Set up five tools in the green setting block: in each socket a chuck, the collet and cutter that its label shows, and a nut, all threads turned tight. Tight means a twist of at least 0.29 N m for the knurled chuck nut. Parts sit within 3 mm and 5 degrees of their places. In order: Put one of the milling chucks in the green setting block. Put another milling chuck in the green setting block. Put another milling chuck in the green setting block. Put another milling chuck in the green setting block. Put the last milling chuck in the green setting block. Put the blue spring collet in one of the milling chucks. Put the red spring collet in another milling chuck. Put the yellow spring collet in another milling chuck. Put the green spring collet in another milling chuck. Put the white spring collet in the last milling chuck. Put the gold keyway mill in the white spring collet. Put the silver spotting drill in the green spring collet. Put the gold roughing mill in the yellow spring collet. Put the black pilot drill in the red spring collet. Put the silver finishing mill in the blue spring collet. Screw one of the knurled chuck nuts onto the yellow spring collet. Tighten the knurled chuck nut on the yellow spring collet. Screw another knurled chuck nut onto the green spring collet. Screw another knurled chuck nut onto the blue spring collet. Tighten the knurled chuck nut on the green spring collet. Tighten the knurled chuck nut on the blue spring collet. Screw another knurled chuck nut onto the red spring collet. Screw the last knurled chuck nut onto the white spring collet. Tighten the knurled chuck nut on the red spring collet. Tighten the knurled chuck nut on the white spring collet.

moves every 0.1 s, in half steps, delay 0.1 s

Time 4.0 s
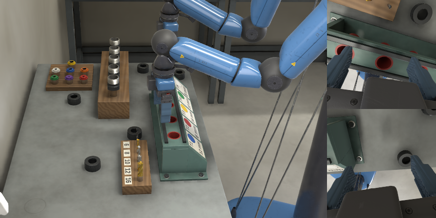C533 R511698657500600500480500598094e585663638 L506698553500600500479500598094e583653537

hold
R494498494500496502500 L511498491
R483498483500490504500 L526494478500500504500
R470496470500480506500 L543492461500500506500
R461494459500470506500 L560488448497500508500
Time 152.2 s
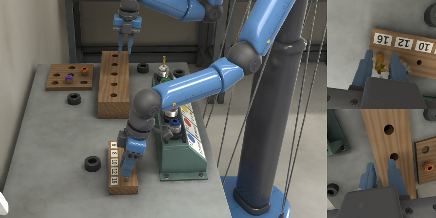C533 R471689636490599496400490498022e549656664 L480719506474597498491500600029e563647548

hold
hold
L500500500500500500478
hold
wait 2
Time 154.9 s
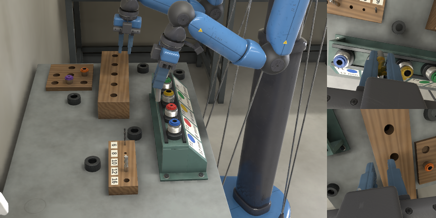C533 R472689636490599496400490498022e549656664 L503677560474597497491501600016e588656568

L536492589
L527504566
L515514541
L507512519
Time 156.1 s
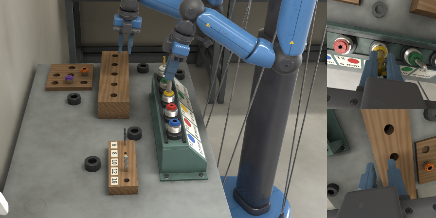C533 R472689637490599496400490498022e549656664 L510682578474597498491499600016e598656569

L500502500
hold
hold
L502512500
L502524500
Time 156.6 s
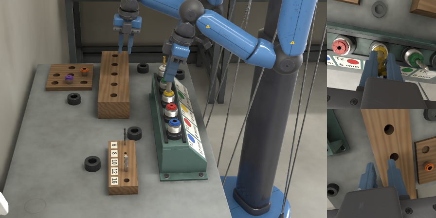C533 R472689636490599496400490498022e549656664 L510683578474597498491499600016e598656568

L502530500
L500528500
L500522500
L500514500500500500514
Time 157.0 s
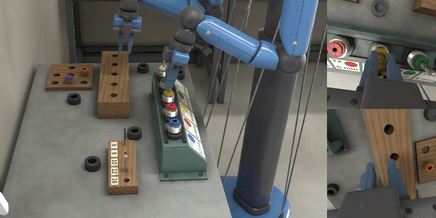C533 R472689636490599496400490498022e549656664 L510689578474597498491499600016e601656568

L500508500
hold
hold
hold
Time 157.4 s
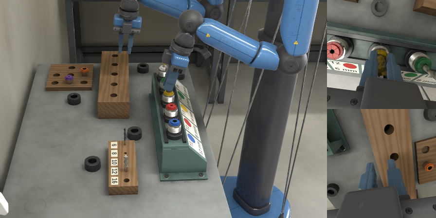C533 R472689637490599496401490498022e549656664 L510691578474597498491499600019e601656568

hold
hold
hold
hold
L500478500
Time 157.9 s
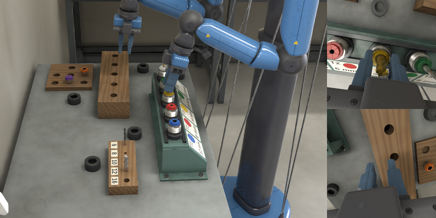C533 R472689636490599496400490498022e549656664 L510691578474597498491499600030e601656568

L500454500
L498440500500502500500
L494438496
L481458481500504500500
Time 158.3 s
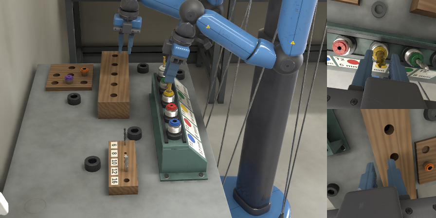C533 R472689636490599496401490498022e549656664 L510681578474597499492499600030e598656568

L464486465498508500489
L451516452498510498500
L444538444500512500500
L442548442500514500500
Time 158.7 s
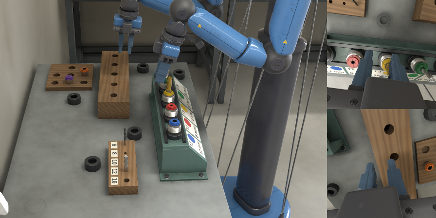C533 R472689637490599496401490498022e549656664 L501680570475597500498500600030e590656569

L442552442500514502500
L444554442500514502500
L446554444498514502500
L448554448498514502500
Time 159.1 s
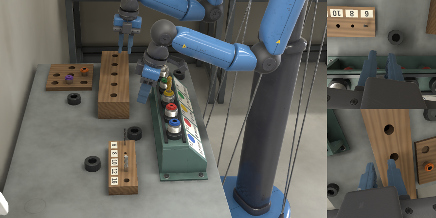C533 R472689636490599496401490498022e549656664 L489692557475597503509499600019e581655567

L453554457500512500500
L470546470500508500500
L485534485
L494518496498502502500
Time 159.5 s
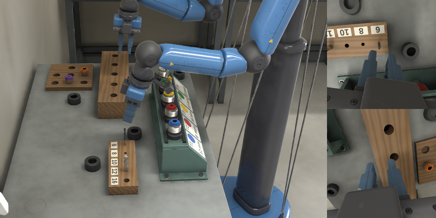C533 R471689636490599496400490498022e549656664 L480703548475597505517499599019e573653563

hold
hold
hold
L490518501
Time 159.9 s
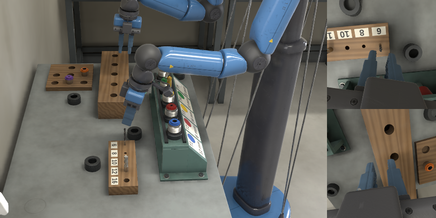C533 R472689637490599496401490498022e549656664 L480704548475597504517500599019e572653563

L480540503
L484556503
L494562502
L500550502
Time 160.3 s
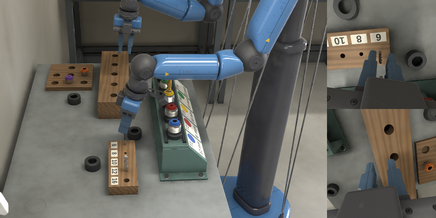C533 R471689636490599496400490498022e549656664 L477714548475597504517500599019e570652563

L502534502
L500516500
L500504500
hold
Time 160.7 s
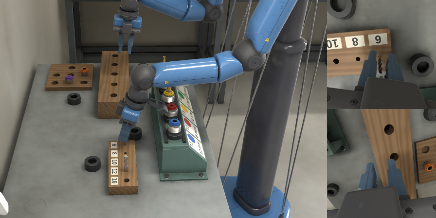C533 R472689636490599496401490498022e549656664 L476720549475597504517500599019e569652563

L502500500500500500481
hold
hold
hold
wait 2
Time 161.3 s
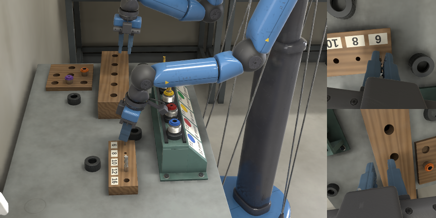C533 R472689636490599496400490498022e549656664 L477720548475597504517500599006e569652563

hold
hold
L500474500
L500446500
L502422500
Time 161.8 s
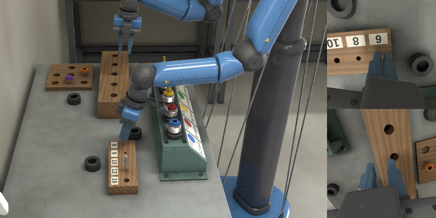C533 R471689636490599496400490498022e549656664 L477718548474597504517500599005e569652563

L506404502
L516398505
L528398508
L547408511
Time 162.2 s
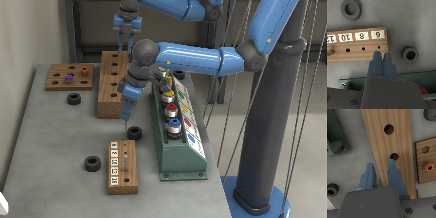C533 R472689636490599496400490498022e549656664 L478698549474596504517500599005e571652563

L565418517
L579434522
L588452524
L594468525
